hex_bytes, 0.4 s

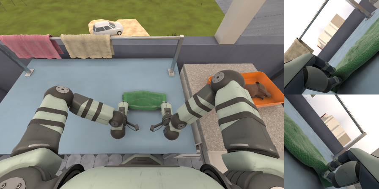R 122 646 322, 0 85 53, 1 -53 85, 0, tips 15 31 104, 18 44 106, 7 44 105, -10 38 100. L -93 646 327, 1 84 54, -1 54 -84, 1, tips 14 -31 104, 18 -46 106, 4 -44 106, -10 -36 100. Base. Head 0 57. Camera 1476, 0 84 54, 100 0 0

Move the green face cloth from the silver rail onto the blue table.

7FE6DD7BA7AD806803FFF8008008008008008008008008008008008008029287B28527F4806FFF800800800800800800800800800800800800800800800800800
